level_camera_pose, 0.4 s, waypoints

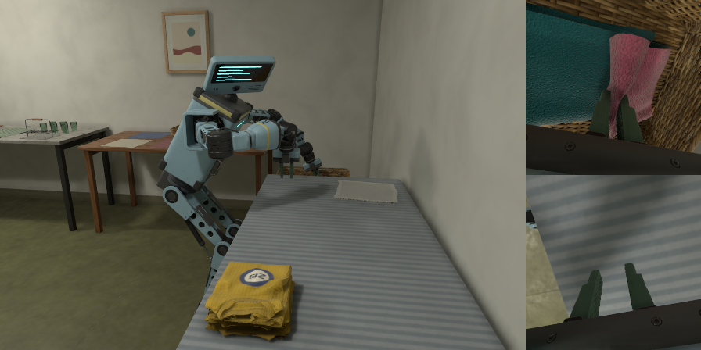R 100 475 1575, 3 98 17, 99 0 -15, 30. L 345 704 2247, 42 91 -6, 89 -42 -15, 9. Base. Camera 1388, 0 29 96, 100 1 0
R525619644503598517599500485030 L586676812542591494589458485009 B500500500

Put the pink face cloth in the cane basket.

L582679813546588493587453486005
